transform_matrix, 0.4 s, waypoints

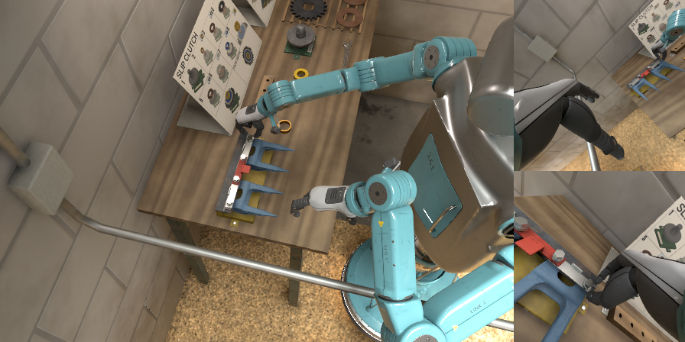R 506 -393 932, -4 3 -100, 90 -42 -5, 10, tips 17 30 124, 15 66 125, 6 44 74. L 407 60 1263, 0 0 -100, -90 43 0, 96, tips 15 12 123, 21 -106 124, 4 -107 125. Base. Camera 584 468 2256, -5 -48 -88, -98 18 -5
right matrix: 0.425 0.904 -0.044 0.506 0.905 -0.424 0.025 -0.393 0.004 -0.051 -0.999 0.932; gripper: 0.010; thumb: 0.017 0.030 0.124; index: 0.015 0.066 0.125; middle: 0.006 0.044 0.074
left matrix: -0.432 -0.902 0.002 0.407 -0.902 0.432 0.000 0.060 -0.001 -0.002 -1.000 1.263; gripper: 0.096; thumb: 0.015 0.012 0.123; index: 0.021 -0.106 0.124; middle: 0.004 -0.107 0.125
base: 0.000 0.000 0.000

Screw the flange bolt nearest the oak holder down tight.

right matrix: 0.429 0.902 -0.045 0.512 0.903 -0.429 0.021 -0.364 -0.001 -0.050 -0.999 0.932; gripper: 0.009; thumb: 0.016 0.030 0.124; index: 0.015 0.064 0.125
left matrix: -0.432 -0.902 0.002 0.408 -0.902 0.432 0.000 0.060 -0.001 -0.002 -1.000 1.263
base: 0.000 0.000 -0.001
